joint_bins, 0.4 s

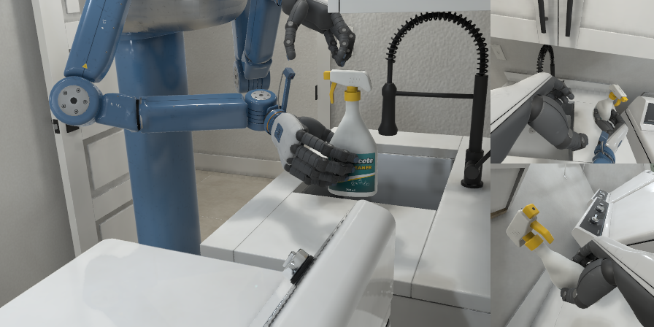R joints -17 28 -25 116 122 65 -16, 596 -330 164, 94 12 -33, 12 -99 -1, 50, tips 21 29 176, 29 100 178, 5 101 178, -18 101 173, -39 97 155. L joints 1 0 -52 139 -21 -93 75, 459 -144 353, 18 -62 -76, -94 -33 4, 99, tips 22 -7 177, 30 -127 178, 6 -127 178, -18 -128 173, -38 -126 155. Torso joints 697. Camera 892 -1422 537, -42 85 -32, 90 43 -5

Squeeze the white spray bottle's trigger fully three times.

108 160 128 144 131 97 141 65 128 128 128 128 128 128 128 128 128 128 128 128 128 128 128 123 138 115 109 113 178 203 186 128 128 128 128 128 128 128 128 128 128 128 128 128 128 128 128
